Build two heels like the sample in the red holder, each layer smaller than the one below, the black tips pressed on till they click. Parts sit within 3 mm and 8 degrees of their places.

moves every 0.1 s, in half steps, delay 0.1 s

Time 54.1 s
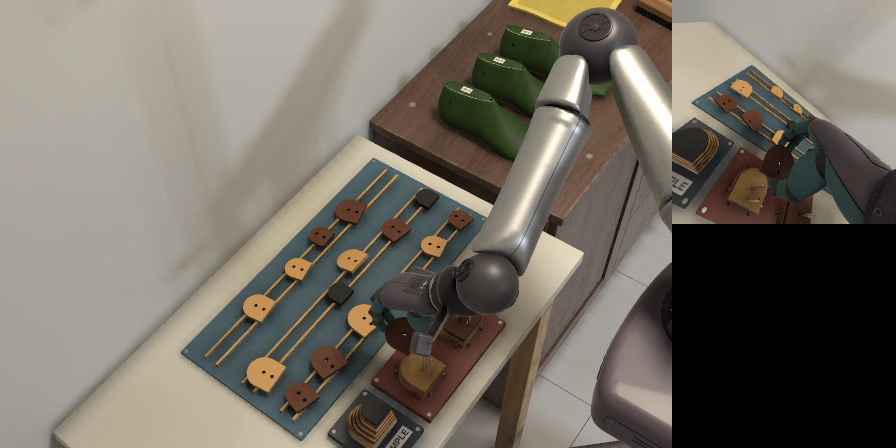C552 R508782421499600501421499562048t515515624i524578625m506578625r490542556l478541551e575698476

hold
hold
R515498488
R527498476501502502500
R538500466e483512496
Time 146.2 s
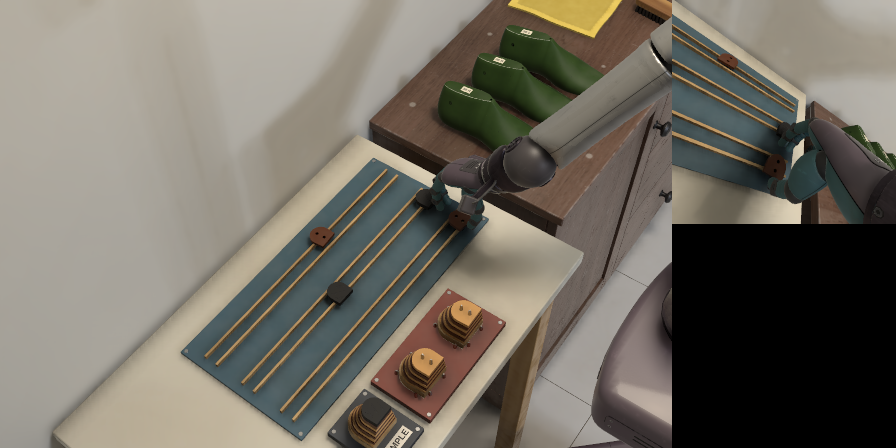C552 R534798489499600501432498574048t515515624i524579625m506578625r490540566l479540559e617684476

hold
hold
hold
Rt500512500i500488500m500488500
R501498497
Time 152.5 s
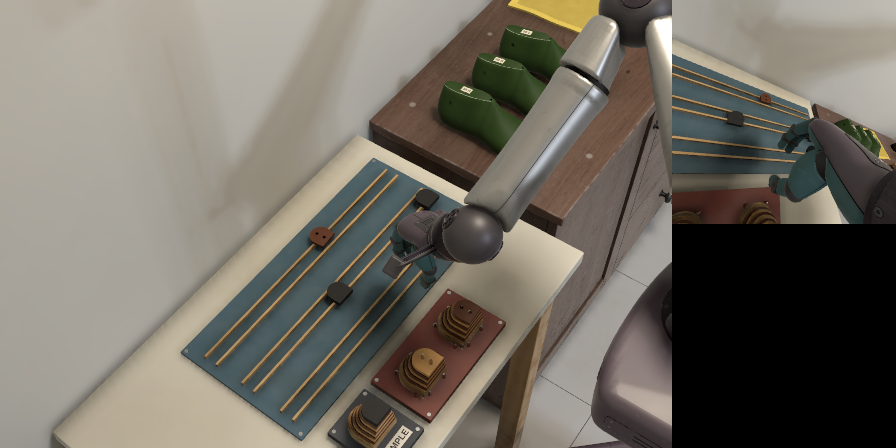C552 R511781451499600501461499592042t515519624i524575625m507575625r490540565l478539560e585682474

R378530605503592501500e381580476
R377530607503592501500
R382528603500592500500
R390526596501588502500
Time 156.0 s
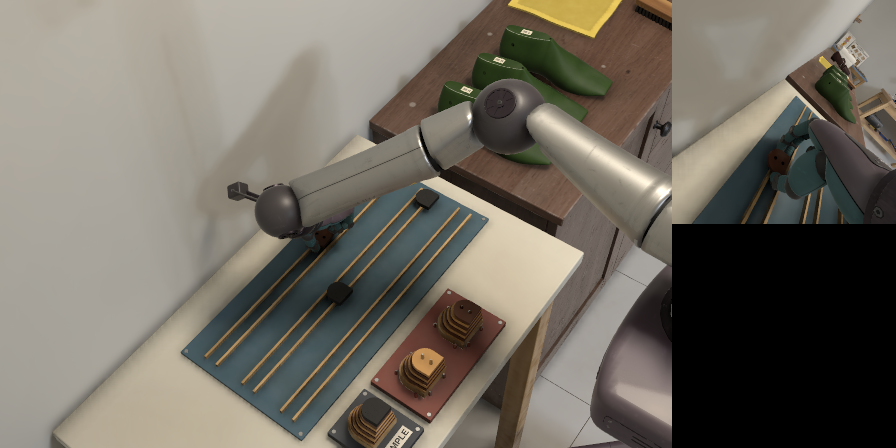C552 R476800481501600502548498587032t515523624i524570625m507570625r490540564l479539559e545713460

R513462490i499492499m500493499r500500497l501500497
R532452466500502500500e524466518
R553452434t501512498m500495498r500501497l500500498e534462525
R574458404500504500500i500494499l500500498e539464528
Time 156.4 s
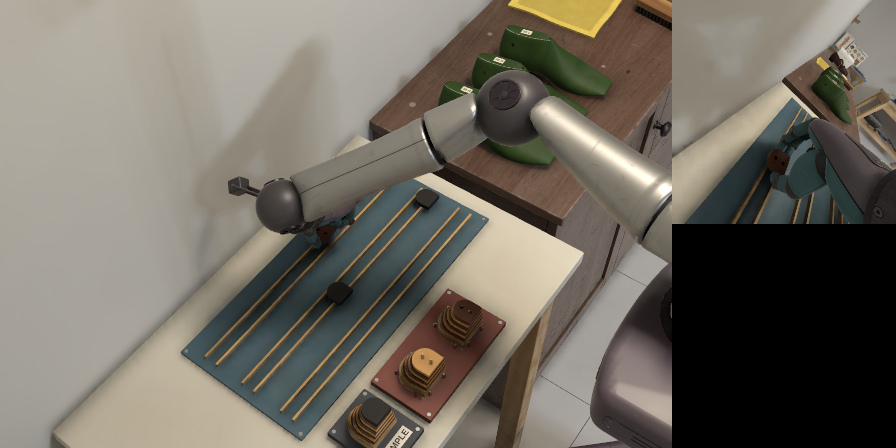C552 R478795479501600502549498587031t515523624i523569625m506568625r490540561l479539555e547709461

R588466385
R595474376500504500500r500501498l500501498
R598476373499504498500e517452504
R599478370499504498500e503438490
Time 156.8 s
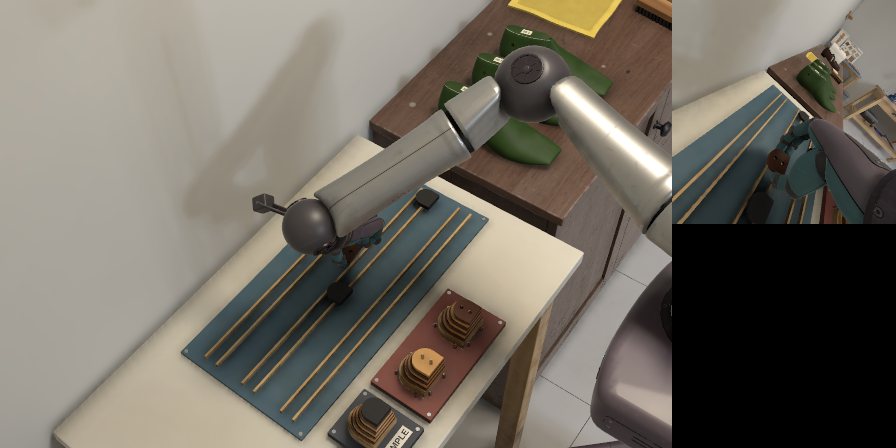C552 R490789463500600503550497587031t515523625i524570626m506569625r490541558l479540553e553703466

R600476372499504498500t501512497r500501499l500501499e490426476
R602478371499506498500e489440477
R600478372e480436465
R594480379e478448466
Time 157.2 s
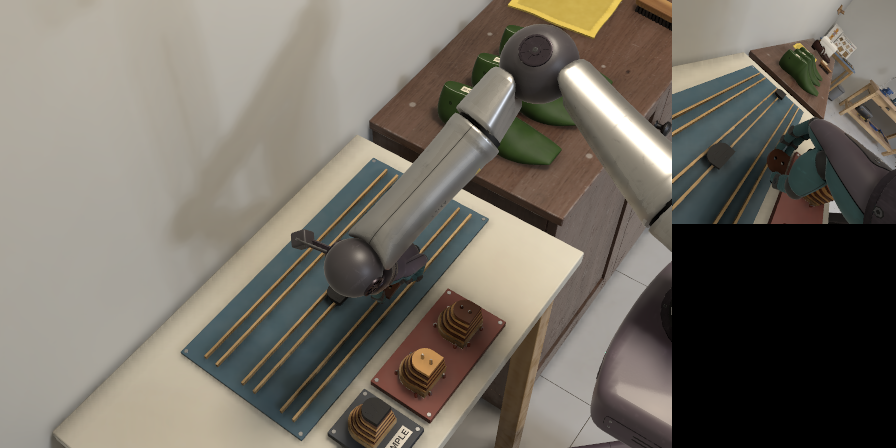C552 R505785442500600503552497585031t515524624i524570626m506569625r490542557l478541551e553693463

R586480391499504498500
R570484412
R553488434
R532494461
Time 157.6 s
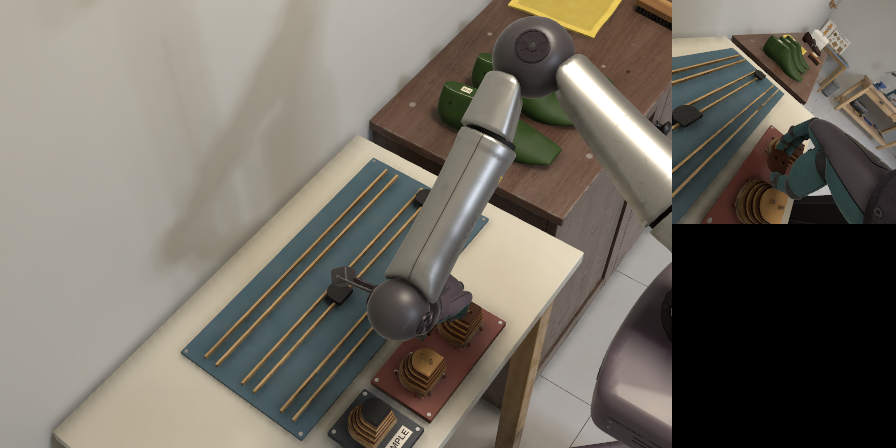C552 R519782424501600503554497584031t515524624i524570626m506569625r490542556l478541551e550686458

hold
R508498493
hold
hold
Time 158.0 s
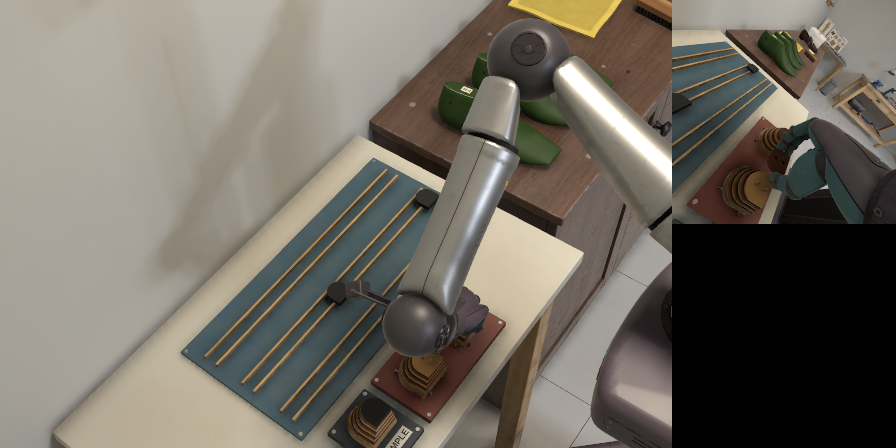C552 R523782420501600503554497584031t515524624i524570626m506569625r490542556l478541551e548685457

hold
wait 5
R490500487500502500500
R478500472
R469500461501504502500
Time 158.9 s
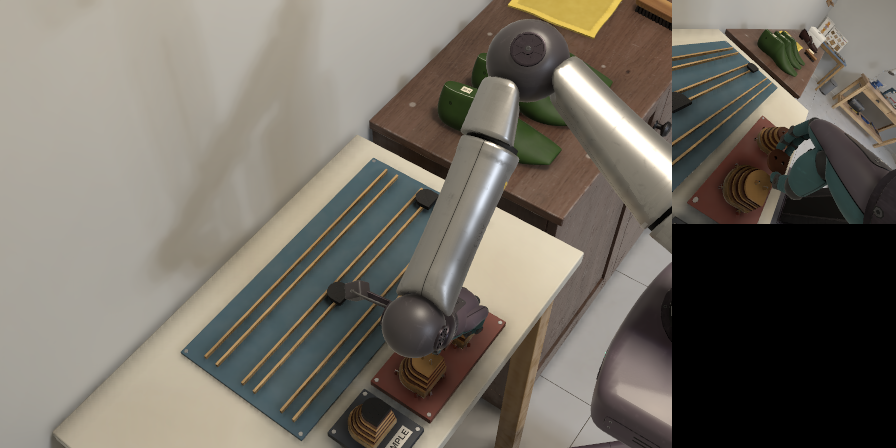C552 R523782419501600503554497584031t515524624i524570626m506569625r490542556l478541551e548685456

R469502459e462504464
R477504470e469496465
R487508484e481486473
R495508493
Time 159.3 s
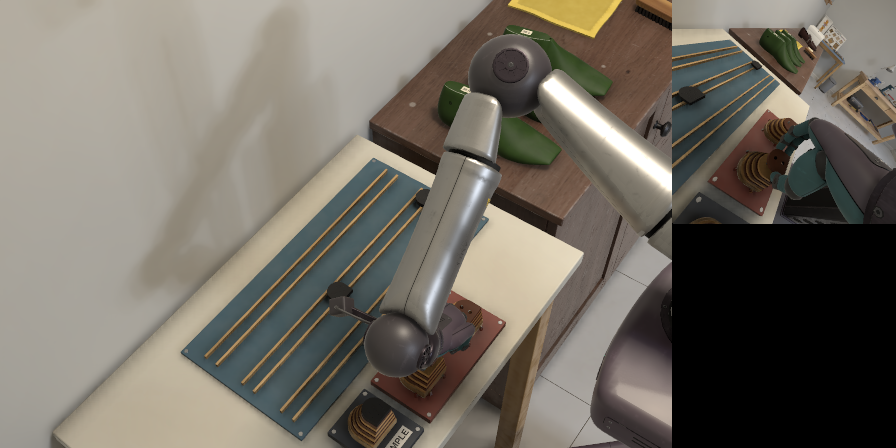C552 R517782413501600503556497583031t515524624i524570626m506569625r490542556l478541551e542686451

R499510498
R502510499
R504510500
R503508501
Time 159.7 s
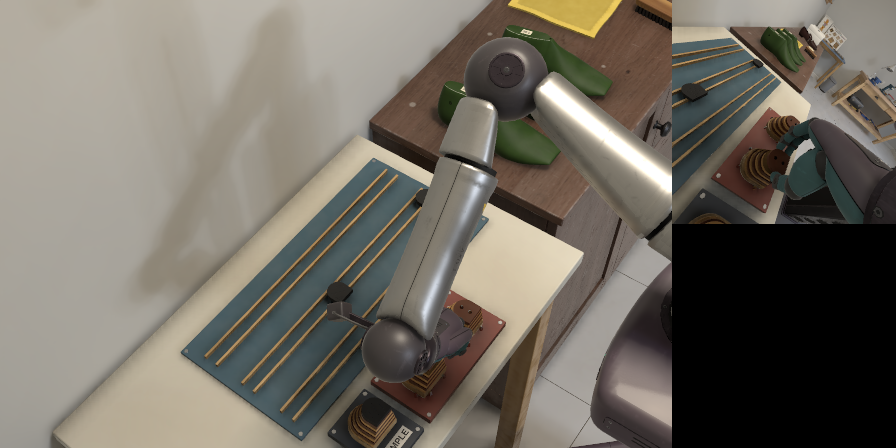C552 R517784412501600503556497583031t515524624i524570626m506569625r490542556l478541551e541686449

hold
hold
hold
R502502499
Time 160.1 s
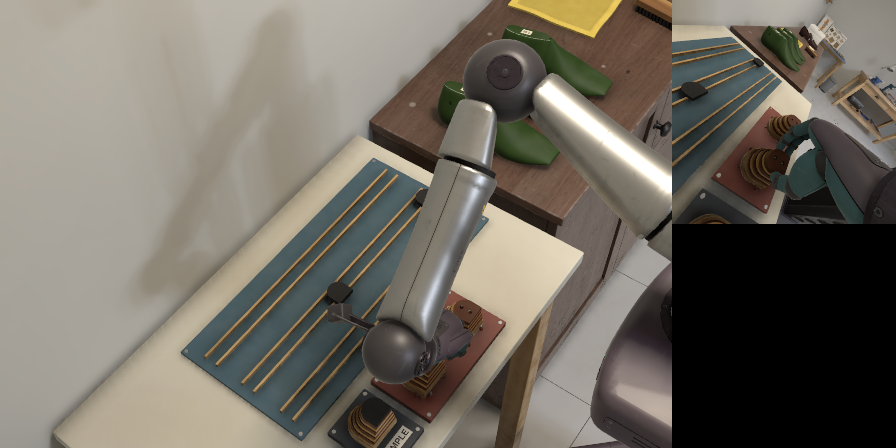C552 R517785412501600503556497583031t515524624i524570626m506569625r490542556l478541551e540686449

R502504499
hold
hold
R504500500i498493498m500495499l500501500
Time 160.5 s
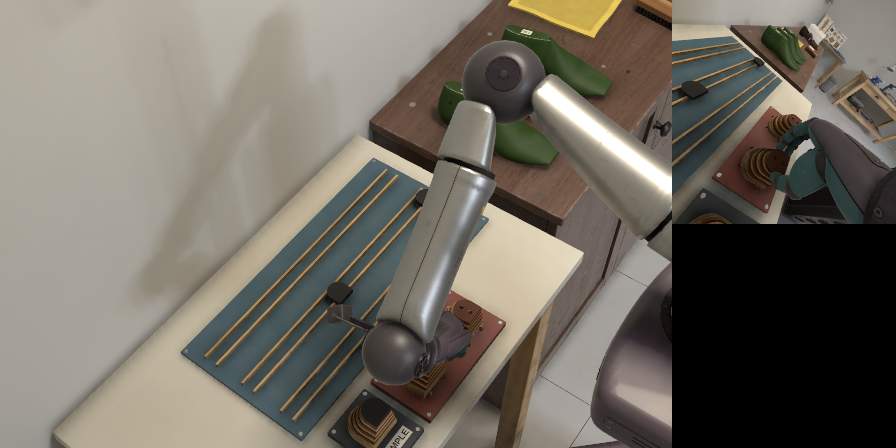C552 R516786412501600503556497583031t515524624i524570626m506569625r490542556l478541551e540687449

hold
hold
hold
hold
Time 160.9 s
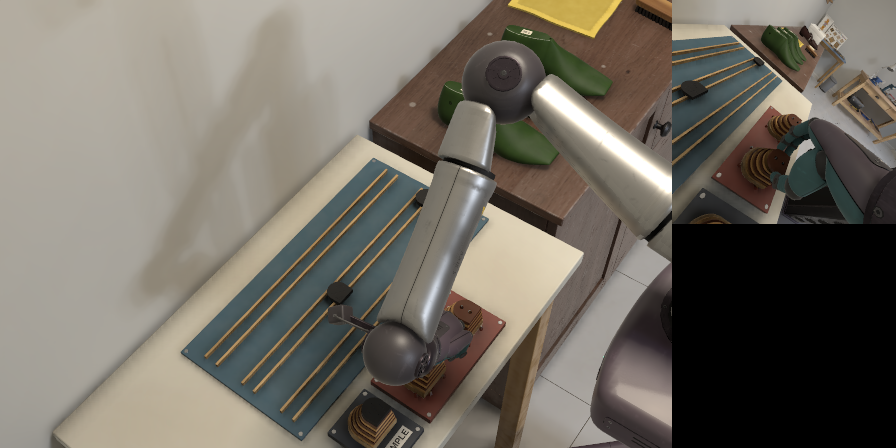C552 R517786412501600503556497583031t515523624i523570625m506569625r490543556l478542551e540687449

Rt501509498i500495499m500496499
R502496499t500503500i500498500m500499500
R502494499t500499500i500501500m500501500
Rt500497500i500503500m500503500
R503494501t500495500i500505500m500505500
R501494502t500493500i500507500m500508500r500499502l501498502
R497486508500498500500t500495500i500505500r500498506l500499503
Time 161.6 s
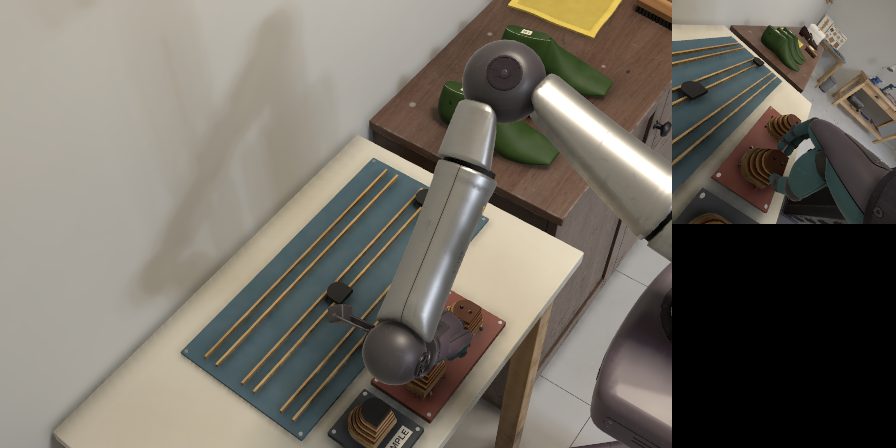C552 R517785412501600503556497583036t515521624i523572625m506571626r490543556l478542551e540686449

R488480518500492500500t501498500m500503500r500500505l501498505
R473484534500468500500r500499503l500499503
R461494552500444500500r500500502
R449504566500424500500r500500502l500500502
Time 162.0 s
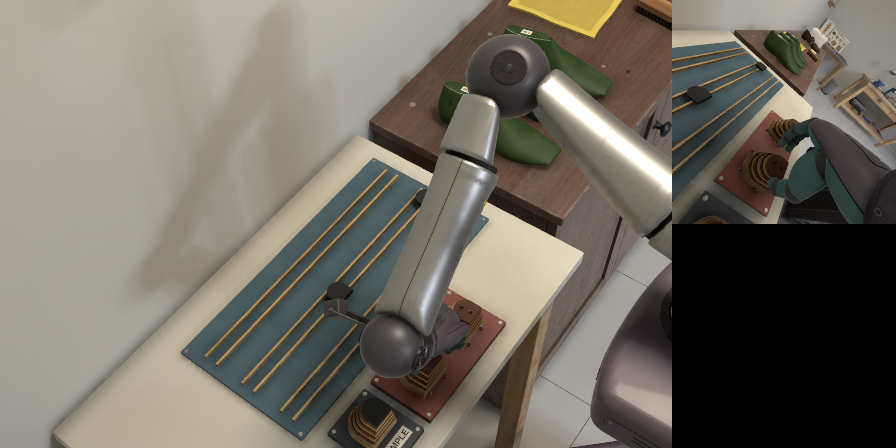C552 R515783414501600503551497586048t515516624i523578625m506578626r490541562l478540556e542684449

R440508576500416500500r500500502
R435510580500414500500r500500502e544482534
R434510582500412500500r500500502l501500502
R433510585500412500500r500500502
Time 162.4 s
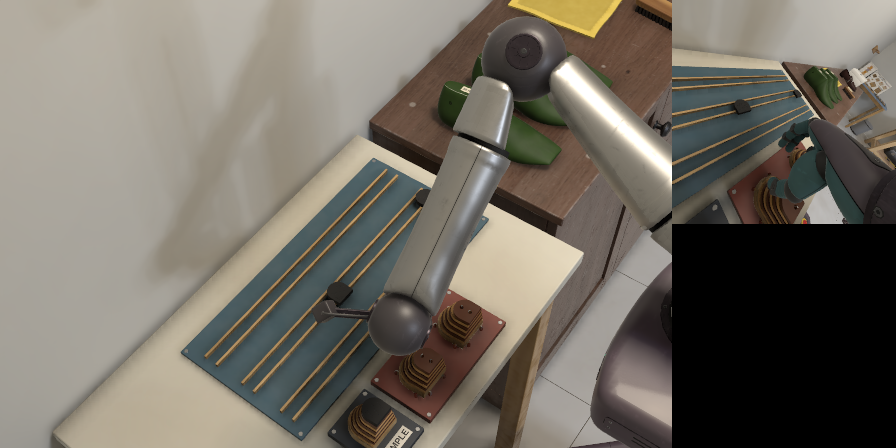C552 R505784425500600502511498599048t515516624i523578625m506578626r490541564l478540558e547680453

R433510585501412502500r500499501
R433512585501412502500
R434512582501412502500e564494541
R437512579501412502500e564500541
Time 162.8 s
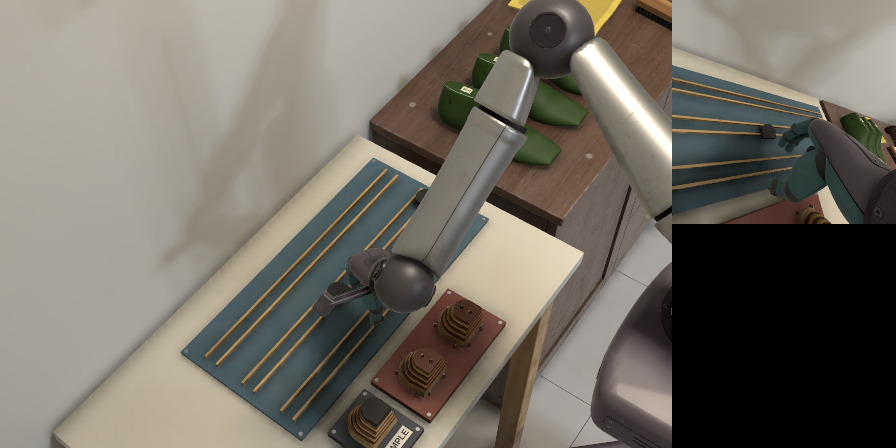C552 R494786439500600502463498593048t515516624i523578625m506578626r490540566l479539559e556678459

R444512570501416502500e555504536
R458520556501438502500e535514529
R472528537e514524520
R487526520
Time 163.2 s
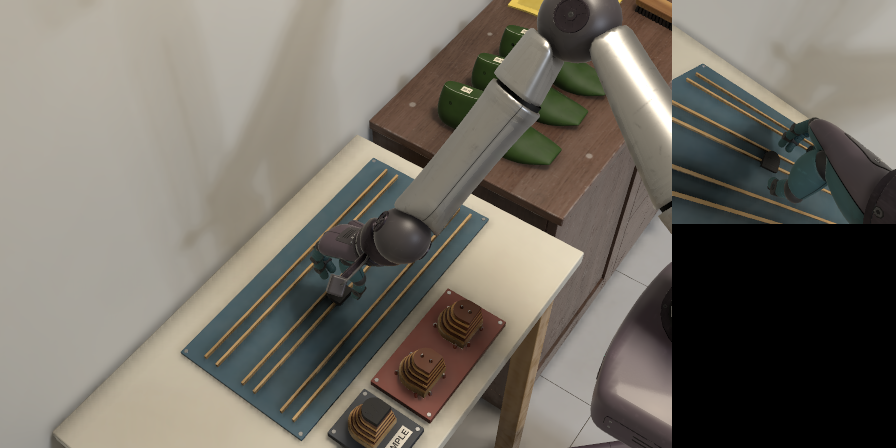C552 R484789450499600502426498567048t515516624i523578625m506578626r490540566l479539559e564678464

hold
hold
hold
hold
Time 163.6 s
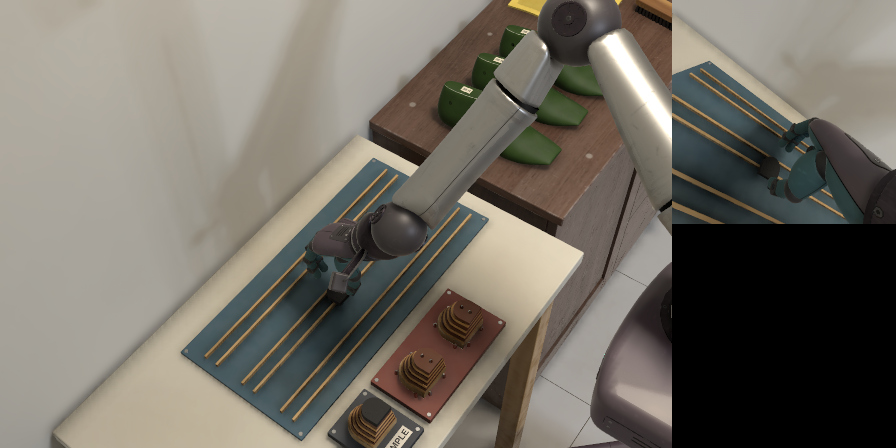C552 R482792453499600502422498563048t515516624i523578625m506578626r490540566l479539559e564681466

R502516499
R501530497
R501540497
R501536497
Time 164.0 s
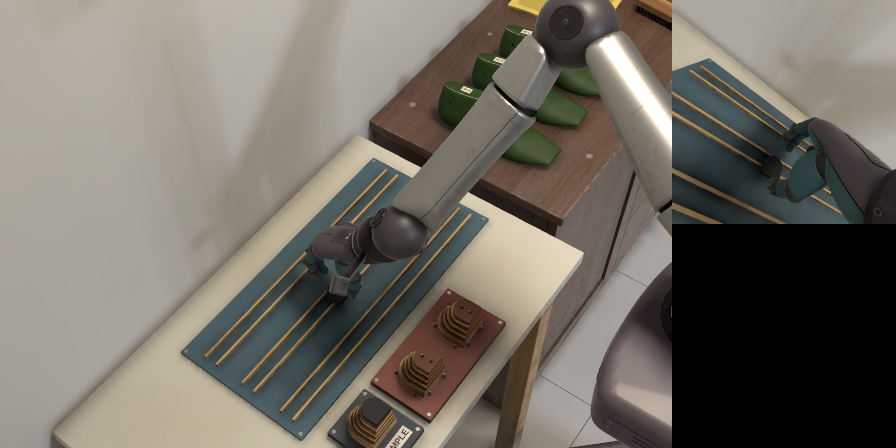C552 R482795453498600502422498563048t515516624i523578625m506578626r490540566l479539559e564682466

R502524499
hold
hold
hold
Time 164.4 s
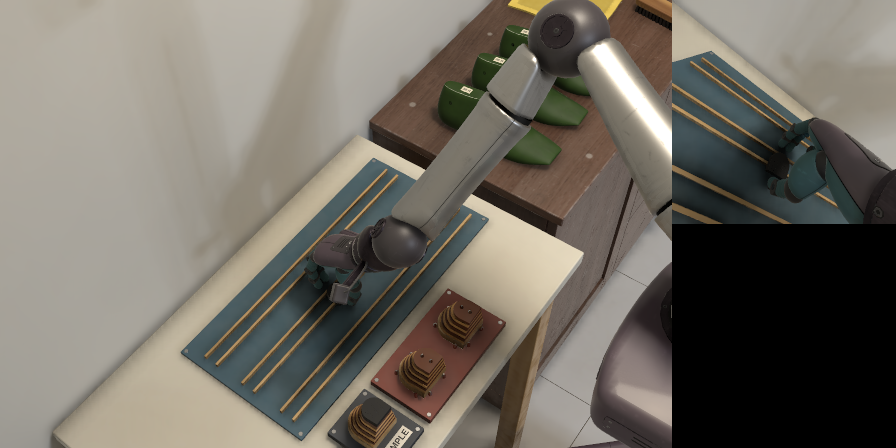C552 R482799453498600501422498563048t515516624i523578625m506578626r490540566l479539559e562686467

hold
Rt500512500i500488500m500487500
hold
R504498499t500502500i500499500m500498499
Rt500507498i500498499m500497498r500500499l500500499
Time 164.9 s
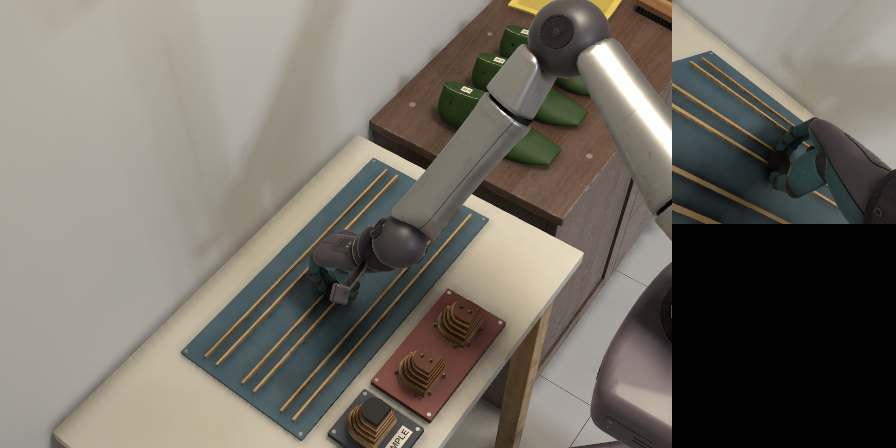C552 R482799453498600501422498563031t515523625i524569626m506569626r490540566l479539559e562686467

Rt501514496i499494498m500494497r500500497l500500497
R502498499t501518496i499491498m499491498
Rt501515496m499491497r500500497l501500497
Ri499492498r500500497
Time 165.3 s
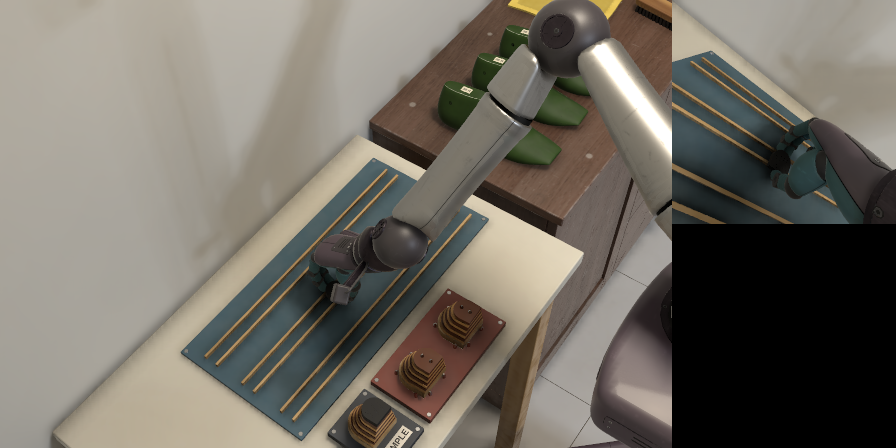C552 R482799453498600501422498563028t515526624i523569625m506569625r490540563l479540557e562686467

R502496499r500500497l500501498
R502490499r500500497l500500498
R506476493e509484501
R517462483r500501497l500501498e514472499
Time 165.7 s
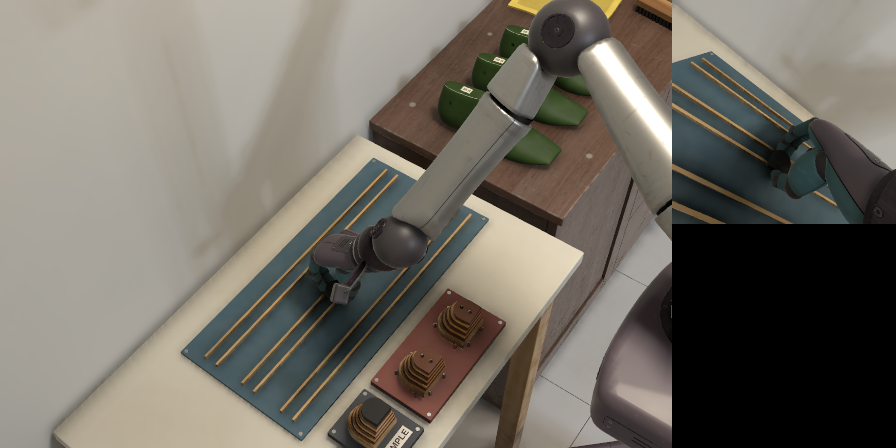C552 R482798452498600501422498563027t516526624i523569625m506568625r491540560l479540554e562686467

R540454454500498500500e520462496
R566452422e520456492
R587450394r499501499l500501499e518452486
R599450381e510454481
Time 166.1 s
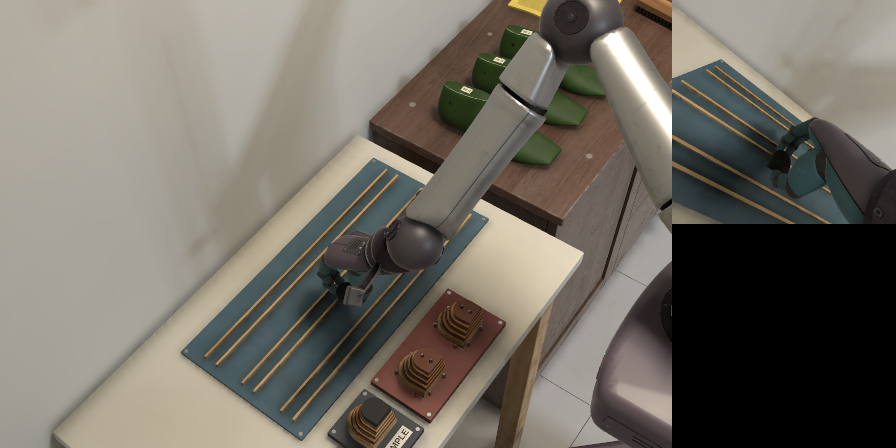C552 R487792447498600502422498563027t516526624i523569625m506568625r491541557l479541552e565681466

R599450381e504458479
R593454388499498498500t500515497r500501499l500500499e498464479
R576462410
R559474431
